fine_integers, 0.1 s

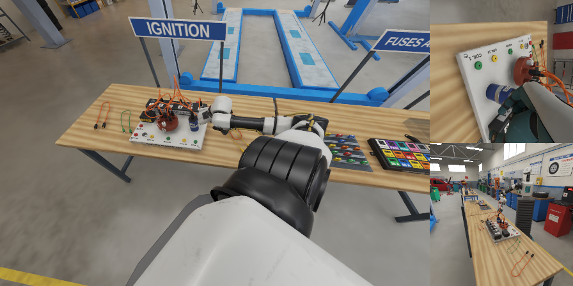R 399 -476 156, 25 -60 -76, 70 65 -28, 16, tips 15 25 124, 15 69 125, 7 44 75, -10 40 66, -22 39 60. Base. Head -52 55. Camera 31 -54 737, 35 -45 -82, -79 -61 0
39868,-47605,15565,9119,24110,-6878,1619,1510,2496,12436,1517,6855,12524,654,4373,7468,-978,4023,6600,-2159,3882,5951,0,0,0,-9125,9613

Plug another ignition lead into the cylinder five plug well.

40095,-47997,15248,9132,24143,-6831,1590,1447,2498,12412,1483,6901,12521,646,4325,7394,-984,4060,6628,-2110,3891,5893,2014,-4705,-770,-9124,9612
